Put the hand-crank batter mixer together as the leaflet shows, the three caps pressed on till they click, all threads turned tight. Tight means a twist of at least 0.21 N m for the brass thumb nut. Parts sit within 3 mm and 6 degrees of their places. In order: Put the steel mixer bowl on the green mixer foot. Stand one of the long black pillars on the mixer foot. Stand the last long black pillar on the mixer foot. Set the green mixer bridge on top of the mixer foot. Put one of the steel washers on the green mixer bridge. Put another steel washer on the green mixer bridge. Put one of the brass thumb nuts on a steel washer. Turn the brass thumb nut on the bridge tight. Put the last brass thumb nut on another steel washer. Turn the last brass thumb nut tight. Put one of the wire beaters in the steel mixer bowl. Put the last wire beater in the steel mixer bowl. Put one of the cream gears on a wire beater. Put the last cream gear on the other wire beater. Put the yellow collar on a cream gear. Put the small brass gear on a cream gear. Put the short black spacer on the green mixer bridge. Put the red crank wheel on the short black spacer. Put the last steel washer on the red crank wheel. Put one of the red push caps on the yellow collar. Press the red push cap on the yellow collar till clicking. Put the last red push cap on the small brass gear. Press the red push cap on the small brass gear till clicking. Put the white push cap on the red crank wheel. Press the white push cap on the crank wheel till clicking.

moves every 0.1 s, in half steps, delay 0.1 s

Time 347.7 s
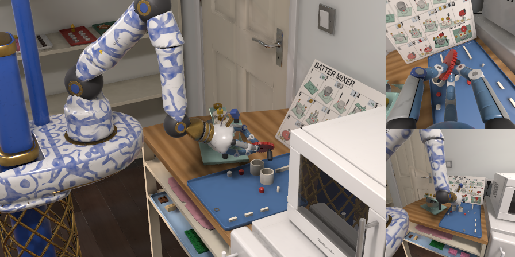C527 R534703617587544522491559420003t500485646i506503646m495503646e468597619

R500498500437468484500
R500498500437468484500
R500500500437468484500
R502500500437468484500
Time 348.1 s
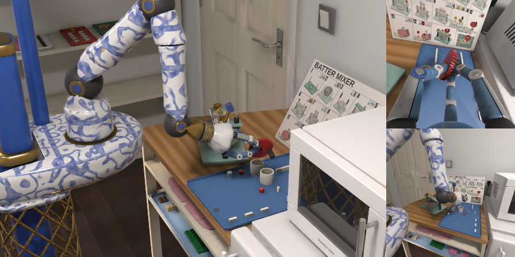C527 R534703617587544522516517403003t500485646i506503646m495503646e470598624

R500500500437468484500
R500500500439468484500
R500500500439468484500
R500498500437468484500
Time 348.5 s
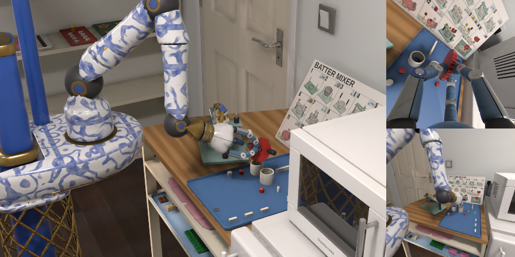C527 R534703617587544522537471412003t500485646i506503646m495503646e473599629

R500498500437470484500
R500500500437470484500
R500500500437468484500e510510523
R500500500437468484500
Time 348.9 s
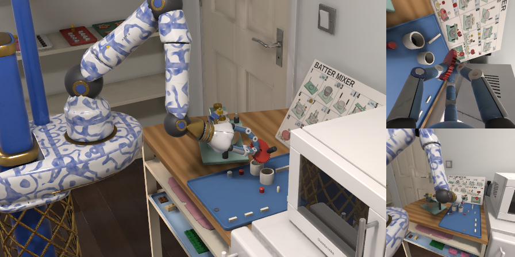C527 R534703617587544522548432444003t500485646i506503646m495503646e475601635

R500500500437468484500
R500500500439470484500
R500498500451474487500
R500500500465482491500
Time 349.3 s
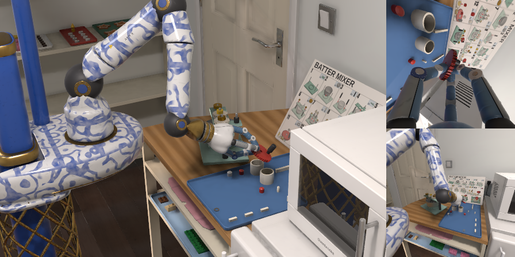C527 R534703617587544522546412491003t500485646i506503646m495503646e477603640

R500500500480490494500
hold
hold
hold
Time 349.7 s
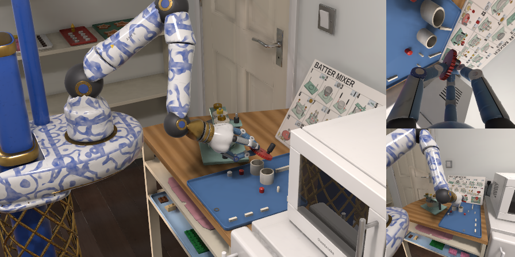C527 R534703617587543522542410511003t500485646i506503646m495503646e478605642

hold
R504502502
R507508507
R511514511498500502500
R513520513
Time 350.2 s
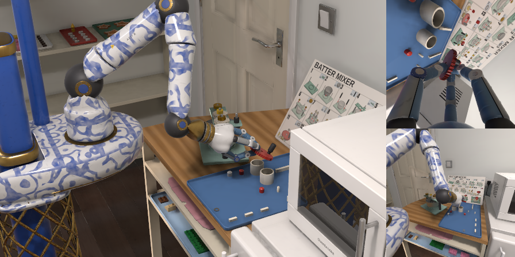C527 R535704617587543522542410510003t500485646i506503646m495503646e479605643

R515522513
R515524513
R511526511500500502500
R507526507
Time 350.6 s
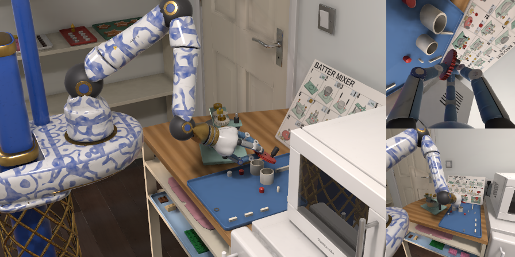C527 R538708620587544522543410511003t500485646i506503646m495503646e481609645

R504526504
R502520502
R500514500
R500508500
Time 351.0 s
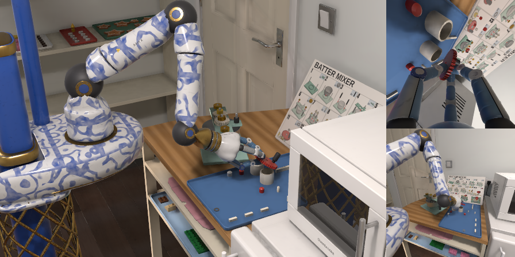C527 R539714621587545522544411511003t500485646i506503646m495503646e484614645

R500504500
hold
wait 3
R498504500
R496508498
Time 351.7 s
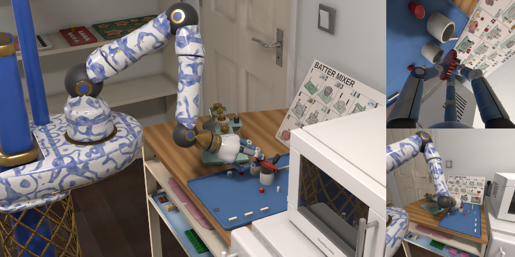C527 R539715621587545522544411511003t500485646i506503646m495503646e485615645

R498508498
R500506500
R500504502
R500506500
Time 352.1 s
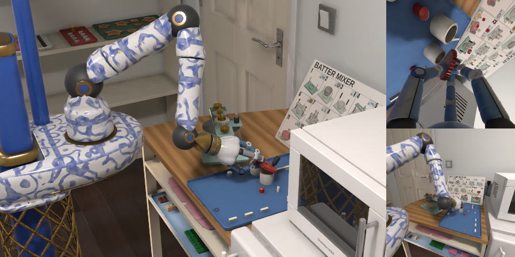C527 R539716621587545522544411511003t500485646i506503646m495503646e486616645

R496506500
R494508499
R494508499
R494508497
